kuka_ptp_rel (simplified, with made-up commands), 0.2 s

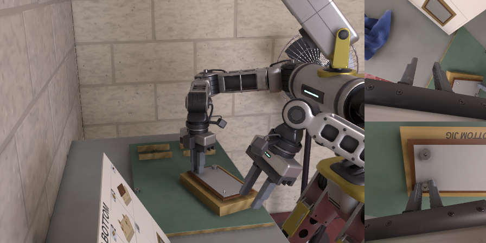R joints 81 32 -85 104 -97 92 -135, 420 -97 66, 0 0 -100, -46 89 0, 15. L joints 44 73 -27 128 -99 89 63, 404 281 165, 39 -17 -90, 23 -93 28, 33. Torso joints 349. Base. Camera 718 1004 585, -21 -93 -31, -97 23 -2

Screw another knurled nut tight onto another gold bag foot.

R: PTP_REL {A1 -0.76, A2 -0.10, A3 0.92, A4 0.00, A5 -0.57, A6 0.70, A7 23.48}
R: GRIP(0.2)
